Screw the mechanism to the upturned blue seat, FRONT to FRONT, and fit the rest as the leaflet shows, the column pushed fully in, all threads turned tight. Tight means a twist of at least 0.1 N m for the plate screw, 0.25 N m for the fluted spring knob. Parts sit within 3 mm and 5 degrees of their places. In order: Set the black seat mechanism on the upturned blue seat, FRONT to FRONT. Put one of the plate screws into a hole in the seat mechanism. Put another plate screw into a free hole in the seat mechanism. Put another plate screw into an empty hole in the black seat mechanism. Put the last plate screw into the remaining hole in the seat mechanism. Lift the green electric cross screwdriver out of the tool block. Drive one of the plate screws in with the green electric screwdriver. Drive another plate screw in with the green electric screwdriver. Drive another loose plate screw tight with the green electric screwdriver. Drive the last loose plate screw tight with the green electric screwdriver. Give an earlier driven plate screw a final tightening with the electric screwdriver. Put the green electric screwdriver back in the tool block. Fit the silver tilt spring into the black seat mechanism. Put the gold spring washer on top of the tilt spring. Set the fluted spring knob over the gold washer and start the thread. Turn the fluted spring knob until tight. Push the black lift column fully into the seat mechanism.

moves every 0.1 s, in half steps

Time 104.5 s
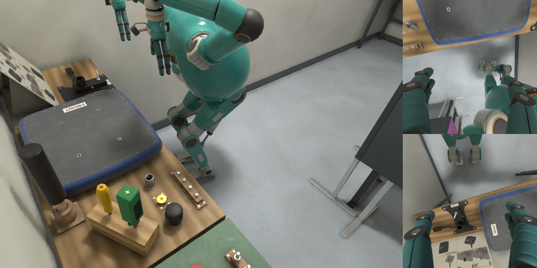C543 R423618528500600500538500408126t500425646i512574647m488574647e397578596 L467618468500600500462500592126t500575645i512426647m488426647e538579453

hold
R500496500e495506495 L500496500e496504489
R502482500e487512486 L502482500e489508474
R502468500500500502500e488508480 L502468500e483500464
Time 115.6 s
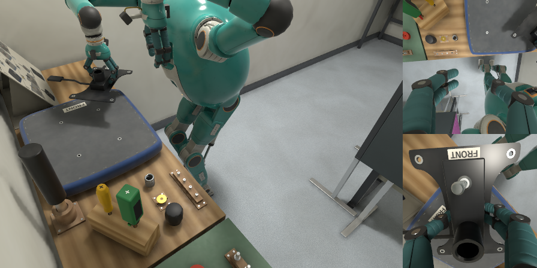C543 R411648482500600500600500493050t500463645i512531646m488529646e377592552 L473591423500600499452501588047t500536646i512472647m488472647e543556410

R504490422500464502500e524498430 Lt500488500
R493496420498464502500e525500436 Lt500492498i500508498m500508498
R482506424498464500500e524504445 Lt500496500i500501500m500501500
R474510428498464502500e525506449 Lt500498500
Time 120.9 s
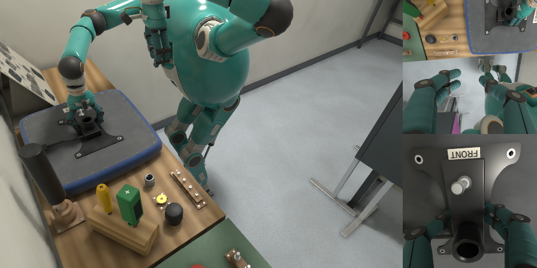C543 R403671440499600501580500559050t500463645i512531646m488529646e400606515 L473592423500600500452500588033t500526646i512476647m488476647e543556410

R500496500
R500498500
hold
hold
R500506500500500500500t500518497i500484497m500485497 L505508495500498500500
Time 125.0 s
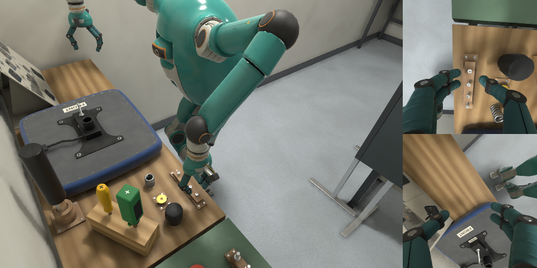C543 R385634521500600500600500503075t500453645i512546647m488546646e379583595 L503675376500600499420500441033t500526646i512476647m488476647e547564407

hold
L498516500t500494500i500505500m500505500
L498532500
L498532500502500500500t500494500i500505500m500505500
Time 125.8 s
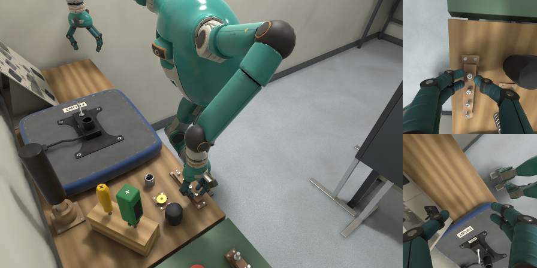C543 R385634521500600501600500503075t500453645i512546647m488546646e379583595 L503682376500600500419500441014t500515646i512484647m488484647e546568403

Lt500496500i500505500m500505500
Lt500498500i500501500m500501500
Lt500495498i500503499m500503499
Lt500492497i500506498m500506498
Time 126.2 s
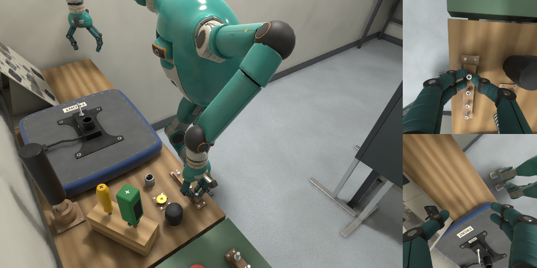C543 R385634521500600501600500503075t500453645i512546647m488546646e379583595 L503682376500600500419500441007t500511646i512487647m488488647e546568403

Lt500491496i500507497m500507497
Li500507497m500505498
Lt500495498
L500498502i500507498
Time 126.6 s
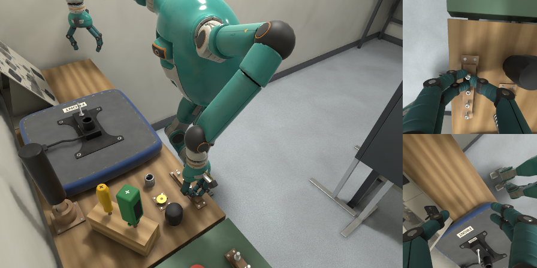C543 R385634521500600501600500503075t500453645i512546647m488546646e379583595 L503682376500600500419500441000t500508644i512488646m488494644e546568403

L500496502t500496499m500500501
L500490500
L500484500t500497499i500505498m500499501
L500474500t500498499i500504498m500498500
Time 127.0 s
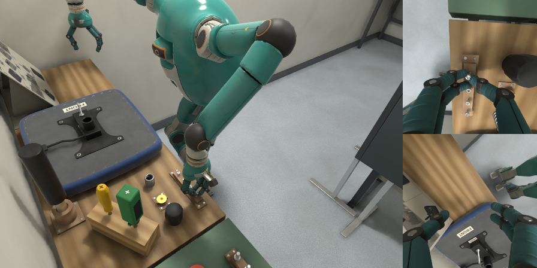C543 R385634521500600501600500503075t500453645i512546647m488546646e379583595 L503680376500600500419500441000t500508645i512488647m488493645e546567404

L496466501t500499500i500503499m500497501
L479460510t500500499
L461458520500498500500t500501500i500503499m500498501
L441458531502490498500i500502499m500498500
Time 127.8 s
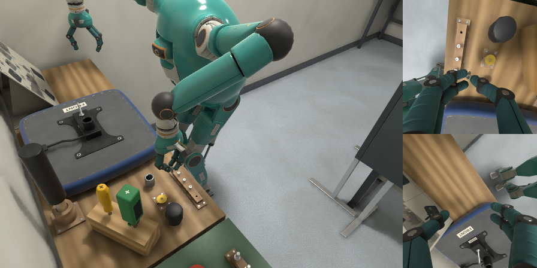C543 R385634521500600501600500503075t500453645i512546647m488546646e379583595 L481663387502600501429502429002t500509645i512488647m488491646e544569402

L413470545502478498500t500497499i500504499m500501500
L413472547502478498500t500499500m500499501
L411474547502478500500i500503499
L411476547502478500500t500499500e420576466
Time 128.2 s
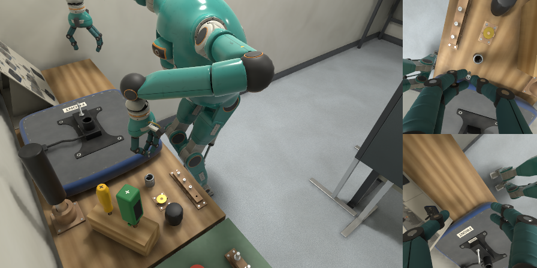C543 R385634521500600501600500503075t500453645i512546647m488546646e379583595 L461656397503600502442503418003t500509646i512488647m488491646e533586393

L411478547502478498500m500499500e408566475
L411480547502480498500t500499499i500502499e399556484
L411482547504480497500m500499500
L412486549504478497500
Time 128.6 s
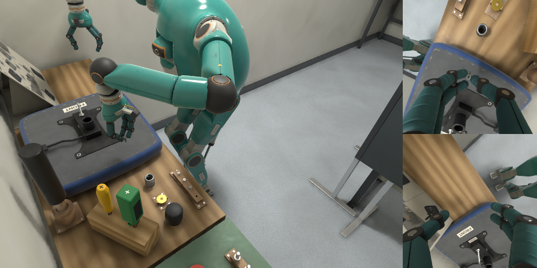C543 R385634521500600501600500503075t500453645i512546647m488546646e379583595 L441652408505600504456506410004t500510645i512488647m488490646e511599389

L412488549502478500500t500499500
L412486549502480500500
L412488549502480498500t500498499i500503499
L410492550502478500500t500498499
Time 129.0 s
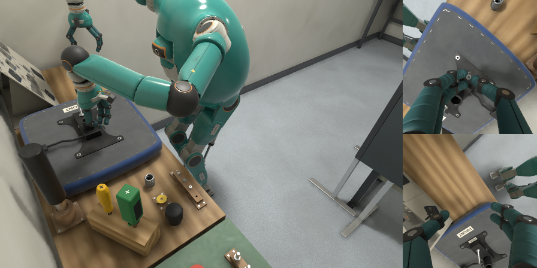C543 R385634521500600501600500503075t500453645i512546647m488546646e379583595 L421649419505600506471508404004t500510646i512488647m488490646e488604393

L410494551502478500500i500502499e411490533
L412498549504480499500t500499500e414484539
L410498550504480499500
L410502550502480500500
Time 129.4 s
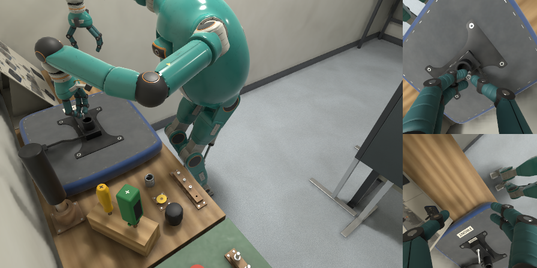C543 R385634521499600501600501503075t500453645i512546647m488546646e379583595 L401648430505599509487510401004t500510646i512488646m488490646e468603402

L412510551502480500500i500502500
L412514551502478502500
L415520548502478502500
L427530542502482500500
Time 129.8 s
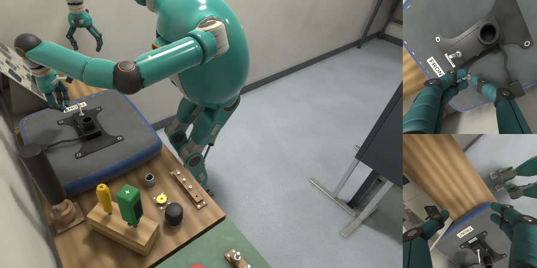C543 R385634521500600501600500503075t500453645i512546647m488546646e379583595 L382651442504599512504512401004t500510646i512488647m488490646e451603417

L439536534502484500500m500499500
L457540522500490502500
L476540513
L491526506
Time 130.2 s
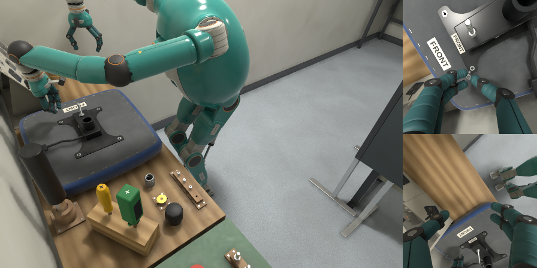C543 R385634521500600501600500503075t500453645i512546647m488546646e379583595 L372660447504599513511512401004t500510646i512488647m488489646e443606428

hold
hold
hold
L500514498496500503500
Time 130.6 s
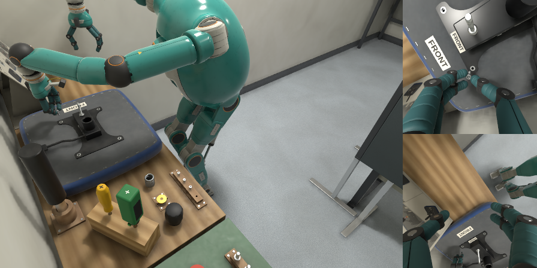C543 R385634521500600501600500503075t500453645i512546647m488546646e379583595 L371661447503599513511512401004t500510646i512488647m488489646e443607428

L500528498495500505500
L502528498495500507500
L502522498495500507500
L502516498
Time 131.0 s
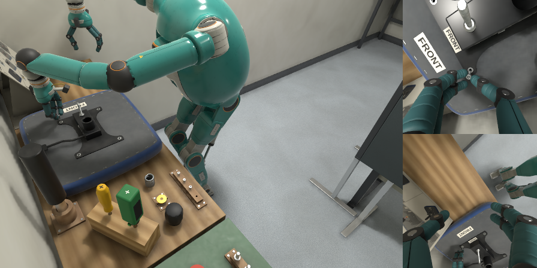C543 R385634521500600501600500503075t500453645i512546647m488546646e379583595 L371666447499600509510509401004t500510646i512488647m488489646e445610425

L500510500
hold
hold
hold
hold
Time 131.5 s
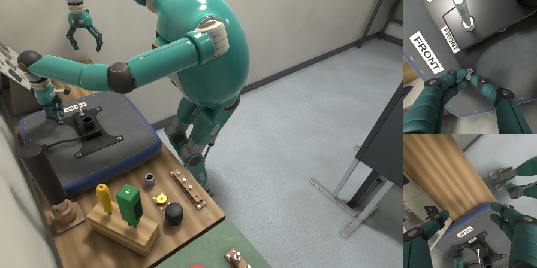C543 R385634521500600501600500503075t500453645i512546647m488546646e379583595 L371668447498600509510509401004t500510646i512488647m488489646e445610425

L500502500500498498500
L500506500
L500510500500500500500
L502512500
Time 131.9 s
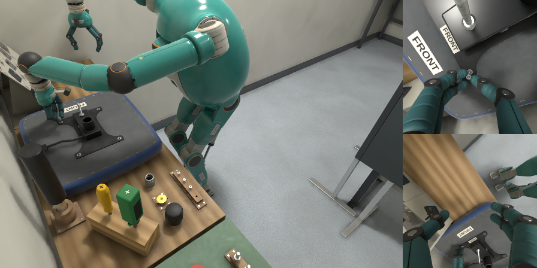C543 R385634521500600501600500503075t500453645i512546647m488546646e379583595 L372669447499600508511508401004t500510646i512488647m488489646e445611426

L502512500
L500510500
L498510500
hold
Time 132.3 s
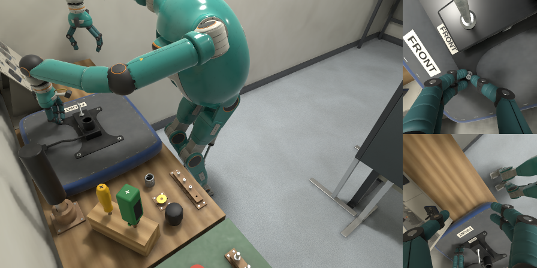C543 R385634521500600501600500503075t500453645i512546647m488546646e379583595 L372671447499600508511508401004t500509646i512488647m488489646e445612426

hold
hold
Lt500499500i500501500
L500500500500502500500t500501500i500501500
Lt500502500i500499500m500498500
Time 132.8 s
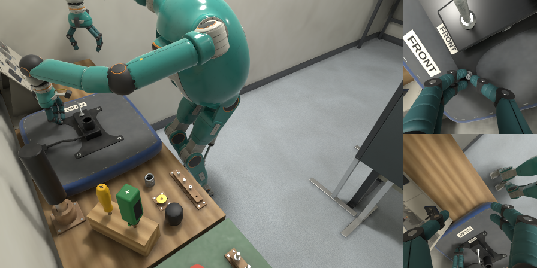C543 R385634521500600501600500503075t500453645i512546647m488546646e379583595 L372671447499600508510508401004t500510646i512487647m488489646e445612426

Lt500503500i500497500m500497500
Lt500504500i500496500m500495500
Lt500511500i500492499m500492500
L500490500t500518499i500489499m500488500
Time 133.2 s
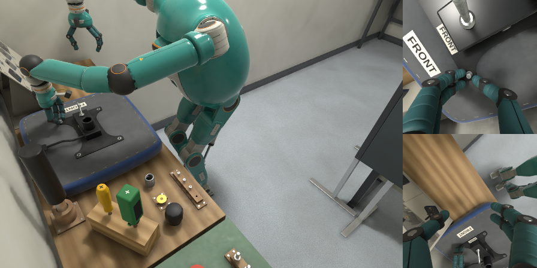C543 R385634521500600501600500503075t500453645i512546647m488546646e379583595 L372671447499600508510508401013t500514645i512483647m488485646e445612426

L502476500500498500500t500518499i500492499m500491500
L500464500t500508500i500495500
L504458497t500500501
L518448486500502500500
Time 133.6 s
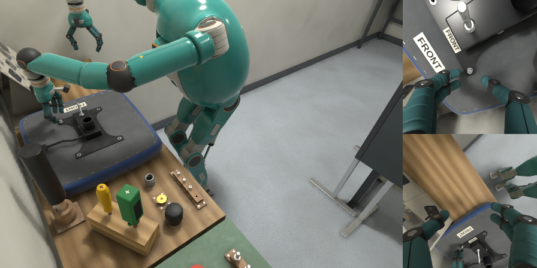C543 R385634521500600501600500503075t500453645i512546647m488546646e379583595 L372664447499600508511508401036t500529645i512476646m488476646e446609425

L536444473500506500500
L557454459500514498500
L576468449498520498500
L583478446498522500500
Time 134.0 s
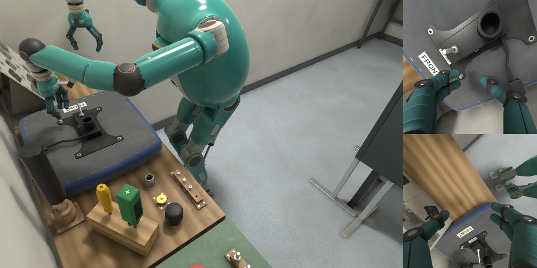C543 R385634521500600501600500503075t500453645i512546647m488546646e379583595 L384654438500600507502507400034t500526646i512475647m488476646e455605412

L585486445498522500500
L588492447498522498500
L588496449500522498500
L588502449500522498500
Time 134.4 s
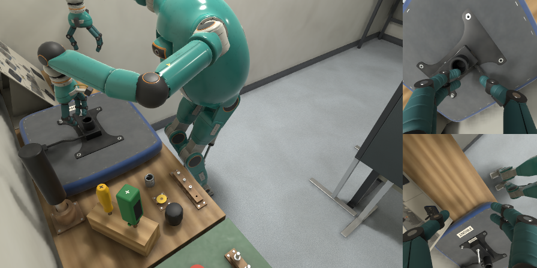C543 R385634521500600501600500503075t500453645i512546647m488546646e379583595 L403652426500600506485506401034t500526646i512475647m488476646e473603399

L590504450498522500500
L591506452498522500500
L591508452498522498500
L591512452498522498500
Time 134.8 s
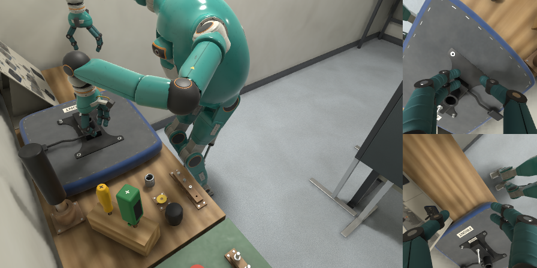C543 R385634521500600501600500503075t500453645i512546647m488546646e379583595 L424653415501600504468504405034t500526646i512475647m488476646e494601391

L589512455498522500500
L590514457498522500500
L592516456498522500500
L592518456498522500500
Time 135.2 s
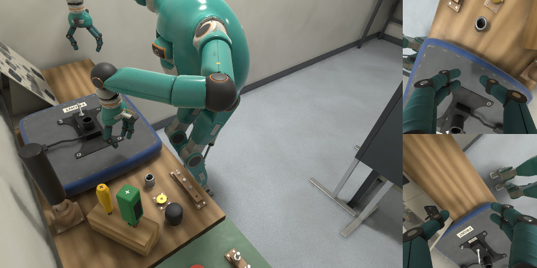C543 R385634521500600501600500503075t500453645i512546647m488546646e379583595 L444656405501600502452503412034t500526646i512475647m488476646e517595389

L592520458498522498500
L590522461500522500500
L590522459500522500500
L592524460498524500500
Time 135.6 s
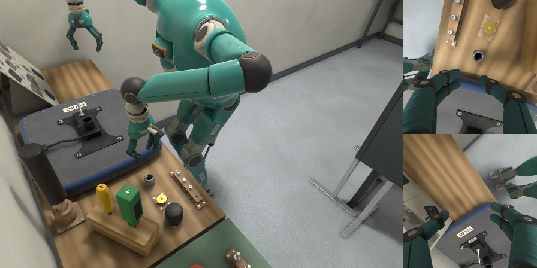C543 R385634521500600501600500503075t500453645i512546647m488546646e379583595 L464661396501600501438502422034t500526646i512475647m488476646e536582394

L593526462498524500500
L591528463498522500500
L587530463498522500500
L582530468498520502500
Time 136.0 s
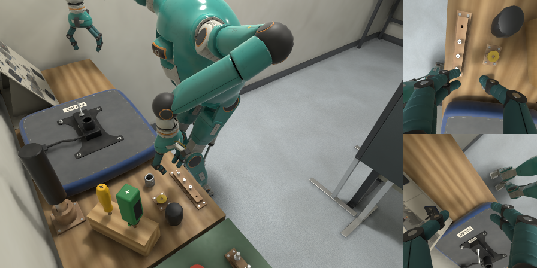C543 R385634521500600501600500503075t500453645i512546647m488546646e379583595 L485667388501600500425501434034t500526646i512475647m488476646e545568403

L570530473498516502500e519476523
L555530479500510500500
L538528485500506498500
L521518492
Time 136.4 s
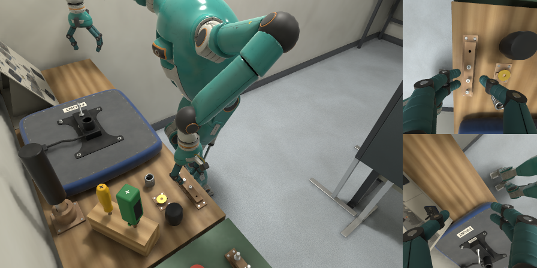C543 R385634521500600501600500503075t500453645i512546647m488546646e379584595 L498674383500600500420500440034t500526646i512475647m488476646e548565406

hold
L500500500
hold
L498502500t500495499i500504500m500503500
L498516500500500502500t500494499i500505500m500504500
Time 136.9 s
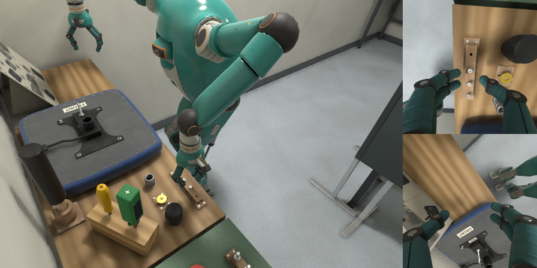C543 R385634521500600501600500503075t500453645i512546647m488546646e379584595 L498675383501600500419500441033t500526646i512476647m488476646e547565406

L498530500t500494500i500505500
L500532500t500495500i500505500m500504500
L498524500t500496500i500505500m500504500
L498514500t500495500i500505500m500504500
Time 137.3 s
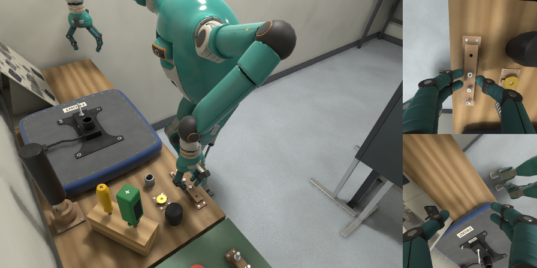C543 R385634521500600501600500503075t500453645i512546647m488546646e379584595 L498681383500600500419500441020t500519645i512482647m488481646e546568403

L500510500t500495500i500505500m500504500
Lt500495500i500505500m500504500
Lt500495500i500505500m500504500
Lm500504500
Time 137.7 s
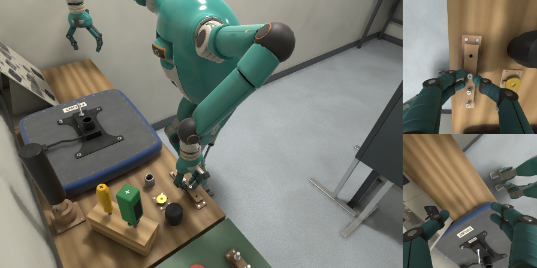C543 R385634521500600501600500503075t500453645i512546647m488546646e379584595 L498682383500600500419500441010t500513645i512487647m488485646e546569403

Li500500499m500504500
Li500502499m500499500
Lt500496498i500504498m500501499
Lt500494497i500506498m500503498
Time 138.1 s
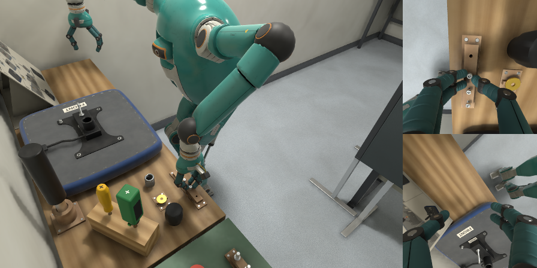C543 R385634521500600501600500503075t500453645i512546647m488546646e379584595 L498682383500600500419500441006t500511645i512488646m488487646e546569403

Lt500493497i500506498
L500498500i500507498m500504499
L500496500i500508498
L500490500i500509497
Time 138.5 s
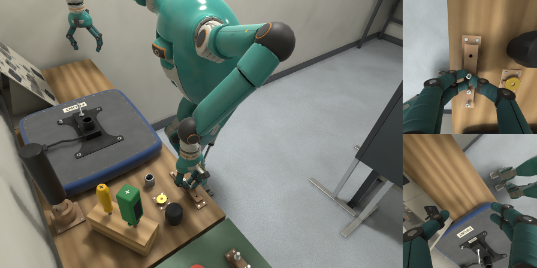C543 R385634521500600501600500503075t500453645i512546647m488546646e379584595 L498682383500600500419500441001t500508644i512488647m488491644e546569403

L500484500
L500476500t500495498m500501500
L496468501
L474466505
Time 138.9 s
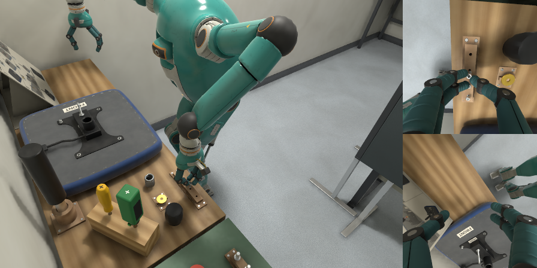C543 R385634521500600501600500503075t500453645i512546647m488546646e379584595 L498677383500600500419500441001t500508644i512488647m488492644e547566405

L449470512
L428476518502500498500
L412478521501500496500
L404480522501500496500
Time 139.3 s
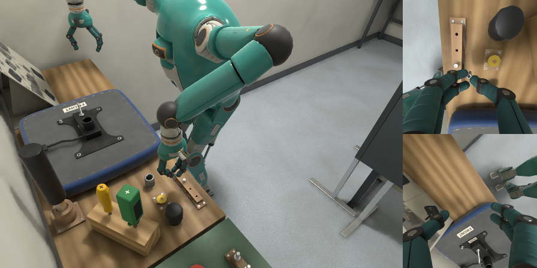C543 R385634521500600501600500503075t500453645i512546647m488546646e379584595 L483671387501600500419501441001t500508644i512488647m488493644e543572400

L403482524501500496500
L403484524501500496500t500496499
L403486524501500496500e426570465
L403486524501500496500e418568473
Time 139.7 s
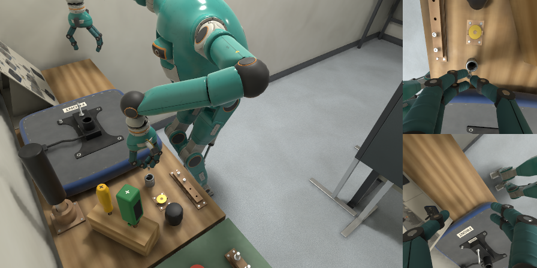C543 R385634521500600501600500503075t500453645i512546647m488546646e379584595 L461667392505600501420505441001t500509645i512489647m488493644e530588392

L401484525m500499500e409562480
L403488526501500496500t500497499i500507498m500499501e406554489
L403488526501500496500m500498501e396544497
L401488525501500496500t500498499i500506498
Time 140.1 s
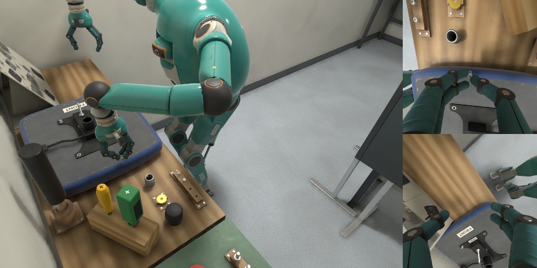C543 R385634521499600501600501503075t500453645i512546647m488546646e379583595 L439664397508600502420507441002t500509645i512489647m488492645e509600389

L403490526m500498501
L403486526500500498500t500499500i500505498
L405490526501500496500i500504499m500498501
L413492522
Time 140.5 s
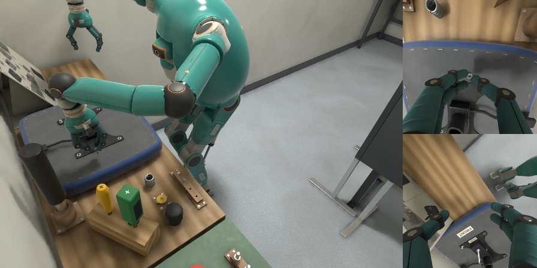C543 R385634521499600501600501503075t500453645i512546647m488546646e379584595 L417661403511599503420511441004t500511646i512489647m488490646e485606394

L422494521500500498500i500503499m500498500
L438498518t500499499i500502499
L454502513500500500500
L475502507
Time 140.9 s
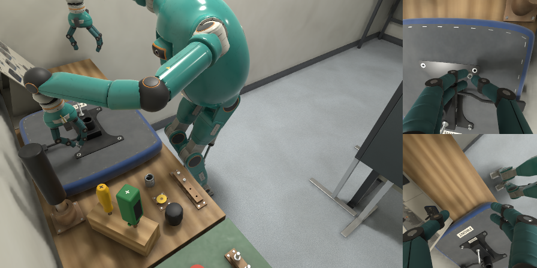C543 R385634521500600501600500503075t500453645i512546647m488546646e379584595 L403661407513599503420513441005t500511646i512489647m488488646e470607401

Lt500497499i500503499
Lt500494498i500505498m500503499
Lt500493497i500506497m500504499
L500502500
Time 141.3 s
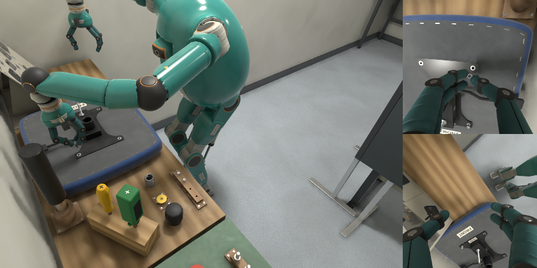C543 R385634521500600501600500503075t500453645i512546647m488546646e379584595 L402661407513599503420512441003t500509645i512489647m488490645e470607401

L500514500497500507500t500496499m500501500
L502526500496500513500t500497499i500506498
L502528498496500513500i500507498
L502524500496500511500t500497499i500506498m500499500
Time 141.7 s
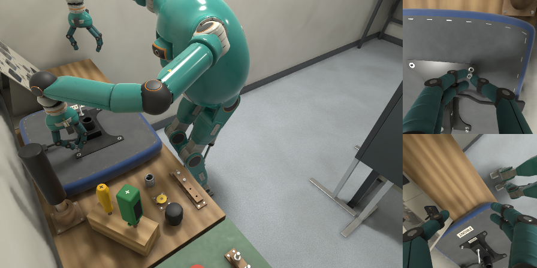C543 R385634521500600501600500503075t500453645i512546647m488546646e379584595 L402665407506600501420505441002t500509645i512489647m488491645e473609399

L500516502t500498499i500505498
L500508500t500499499m500498500
L500504500t500499500i500504499m500498501
L500502500
